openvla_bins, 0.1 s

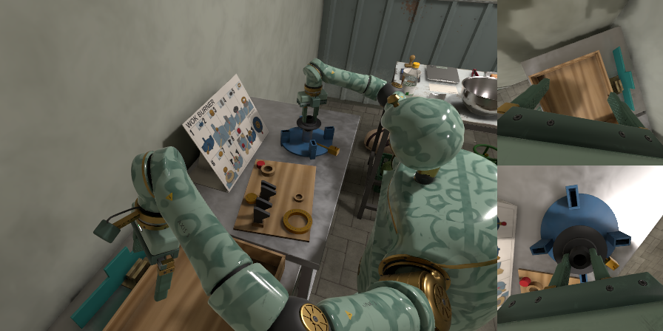R 256 -197 1277, 3 76 65, 98 -15 14, 35. L -185 191 565, -24 85 46, -56 -51 65, 110. Base. Camera 815, -3 -76 -65

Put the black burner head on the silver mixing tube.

128 130 129 128 128 128 58 128 128 128 128 128 128 255 128 128 128
